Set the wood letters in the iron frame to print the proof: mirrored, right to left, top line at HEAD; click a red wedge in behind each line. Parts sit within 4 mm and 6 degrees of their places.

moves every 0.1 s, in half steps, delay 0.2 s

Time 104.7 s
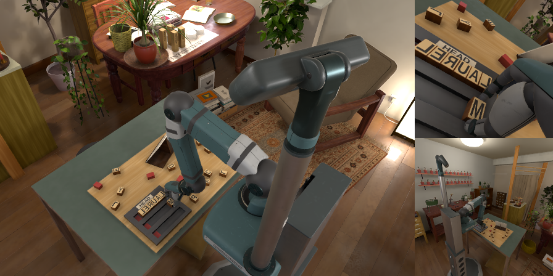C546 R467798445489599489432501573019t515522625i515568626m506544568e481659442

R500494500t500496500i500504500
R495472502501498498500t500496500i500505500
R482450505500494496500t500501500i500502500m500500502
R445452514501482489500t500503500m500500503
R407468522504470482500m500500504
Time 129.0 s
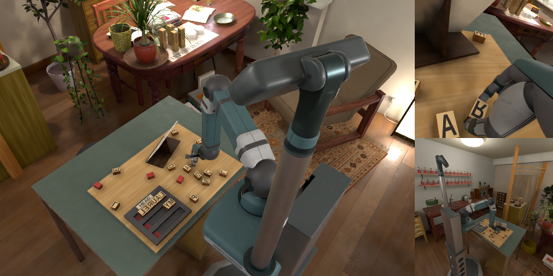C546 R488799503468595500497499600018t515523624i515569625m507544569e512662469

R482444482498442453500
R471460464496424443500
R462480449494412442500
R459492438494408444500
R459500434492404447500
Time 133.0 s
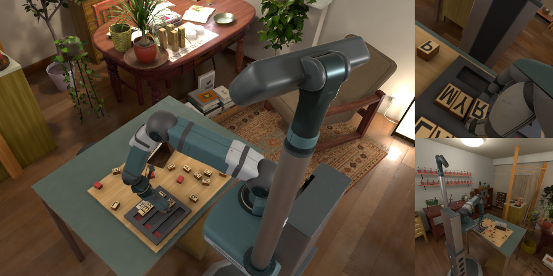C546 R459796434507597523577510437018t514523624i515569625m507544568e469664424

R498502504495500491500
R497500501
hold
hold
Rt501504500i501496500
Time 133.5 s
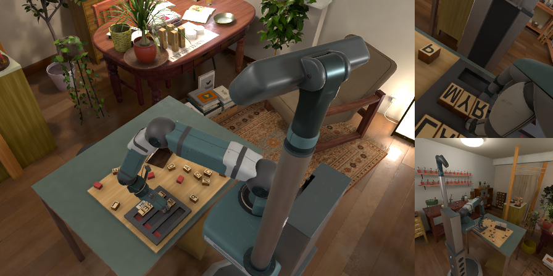C546 R459798435517597519577499436018t514524624i515569625m507544568e468671425

R500500500503502499500t500501500i500499500
Rt500499500i500501500
R500494500t500496500i500503500
R501472503502502501500
R506452512506510501500t500500499i500499500
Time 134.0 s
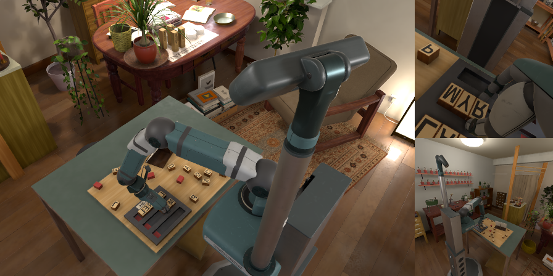C546 R459798435517596520576500435019t514523624i515571626m507544568e468672425

R516454541521534503500t500502500i500499500m500500502
R525470569534560507500t501502500m500500504
R531488588542576509500m499500504
R532498595545586508500t501500500
R532502595543590507500m500500502
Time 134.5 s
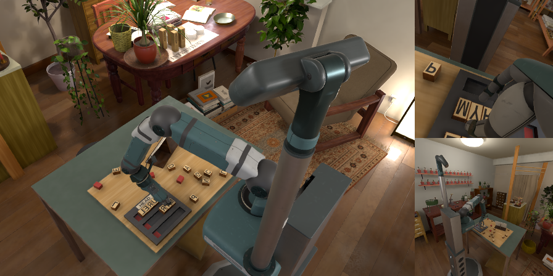C546 R462789444520593529558512420020t514522624i515571626m507544570e473661430

R530502596541590506500m500500502
R529502598539590507500
R530500601536592508500
R530500601535592510500
R531500601532594511500
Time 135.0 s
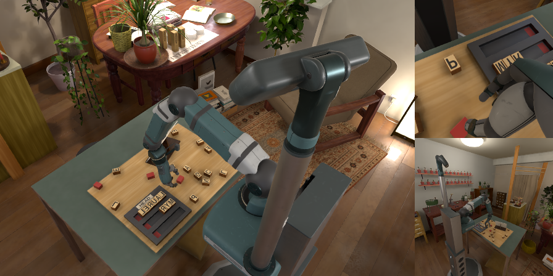C546 R472788471544581538483549414020t515522624i515572626m506543574e485657447

R532500604530594512500
R533498607527594513500
R537498608526594515500
R540498608527594517500
R541498608525594521500
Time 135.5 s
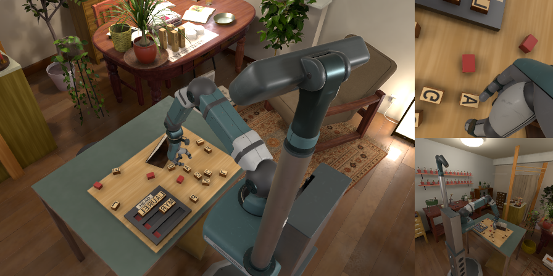C546 R481788498561578513426562475020t515522624i515572626m506543574e500658460

R543498609525592523500
R543498609524590525500
R543500605523588526500
R536510582517568524500
R525518554512544517500
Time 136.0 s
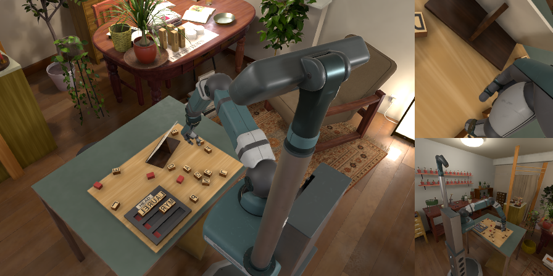C546 R491788526543589484429544555020t515522624i515572626m506543574e514660469

R512516526507520508500
hold
R501502498502500501500
hold
hold
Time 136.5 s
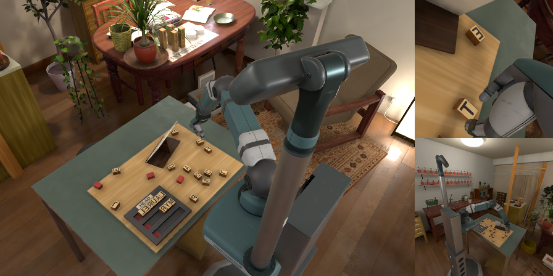C546 R496791539524595480450529581020t515522624i515572626m506543574e520665473

R500516500
R498532499t500504500i500493499
R498540499
R500534500i500494500
R500520500t500503500i500496500
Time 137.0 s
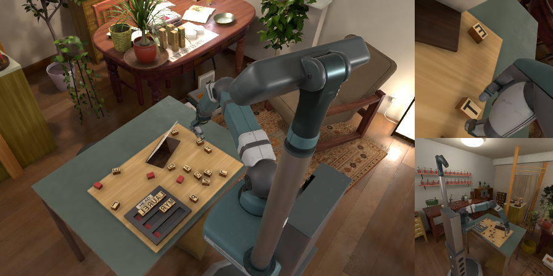C546 R496794538524595481450529581019t515523624i515570626m506543574e520668473

R500508500t500503500i500496500
Rt500500501i501494500
Rt500501500i500498500
Rt500504499i500497499m500500498
Rm500500497
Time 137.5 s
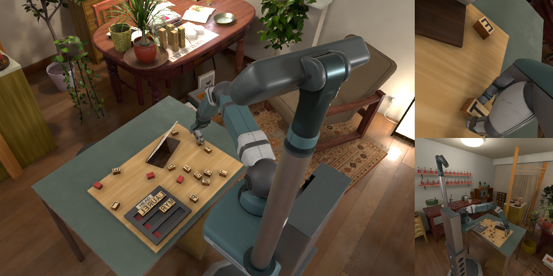C546 R496799539524595481450529581012t515526625i516563626m506544574e519672474

R500496500t501507499i501495499m500500497
R500472500500502500500m500500497
R497446496496508503500m500500497
R490444484487534509500t500505499
R482460473477564516500
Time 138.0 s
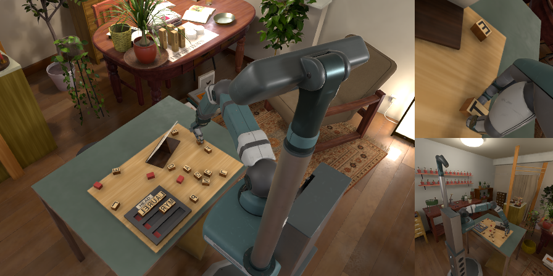C546 R496795539523595480451529582011t516528624i516563626m506544570e519670474

R475482464472586518500
R472494460470594517500
R471500455472598513500
R470502452472600509500
R469502450473600505500
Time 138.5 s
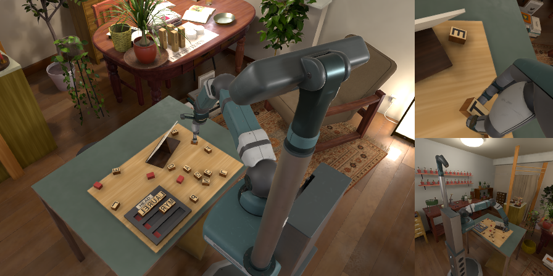C546 R489788529487589456506545589011t515528624i516563626m506544569e518662472

R467502449476600500500
R468506447477596493500
R469512450480586491500
R477526465486562491500
R487538481492536494500
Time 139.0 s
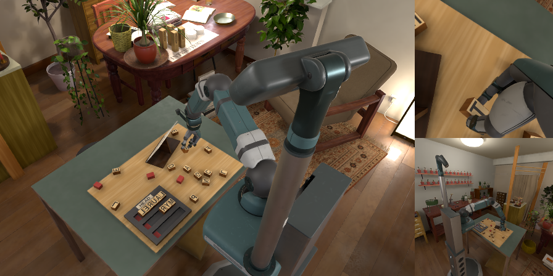C546 R479789516449580467569560540011t515528624i516563626m506544569e512660468

R495544493497516496500
R499540497
R500524500500500500500
hold
hold
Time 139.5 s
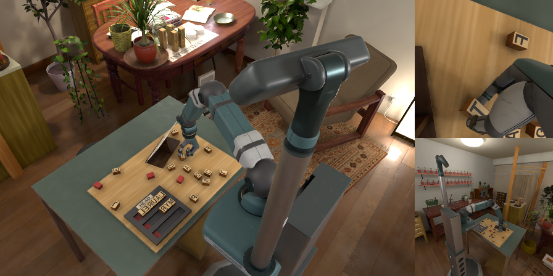C546 R476798512446580476579559519011t515528624i516563626m506544569e508667468

hold
Rt500502499i500497499
Rt501500500i500500501
Rt500498500i500502500
R500498500500498500500t500496500i500504500
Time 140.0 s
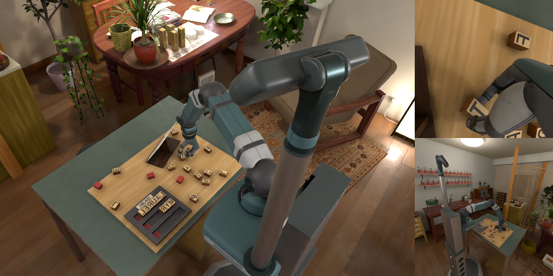C546 R476799512446580476578559520011t515527624i516563626m506544569e508668468

R500496500t500494500i500509499m500500501
R500490500t500496500i500507499m500500502
R500468500502496501500t500499500m500499503
R502450501505488504500t500497500i500505500m500499503
R502454501519462511500t500495500i499506500m500500503
